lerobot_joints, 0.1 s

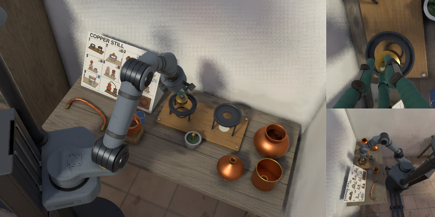R joints 6 -55 36 96 -26 34 -121, 575 331 896, 34 16 -93, -6 -98 -19, 23. Torso joints 708. Base. Camera 259 -612 2121, 14 58 -80, 98 -22 1
{"j1.pos": 5.6, "j2.pos": -54.7, "j3.pos": 35.7, "j4.pos": 95.5, "j5.pos": -26.3, "j6.pos": 34.4, "j7.pos": -120.8, "grip.pos": 18, "t1.pos": 707.7, "forward.pos": 0.0, "left.pos": 0.0, "turn_left.pos": 0.0}

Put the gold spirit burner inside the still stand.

{"j1.pos": 5.6, "j2.pos": -54.8, "j3.pos": 35.6, "j4.pos": 95.6, "j5.pos": -26.4, "j6.pos": 34.3, "j7.pos": -120.6, "grip.pos": 13, "t1.pos": 707.8, "forward.pos": 25.1, "left.pos": -18.7, "turn_left.pos": 3.0}
